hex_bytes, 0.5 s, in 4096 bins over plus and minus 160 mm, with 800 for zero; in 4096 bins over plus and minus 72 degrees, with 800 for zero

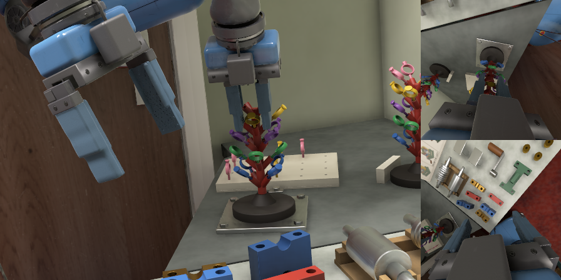R -84 137 581, 34 94 -1, -51 18 -84, 94. L 39 187 863, 6 95 32, -98 0 18, 28. Base. Camera 350, -3 24 97, 99 11 0

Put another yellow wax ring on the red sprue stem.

8008008008008008000007517DC6428A48286E4B47800800800
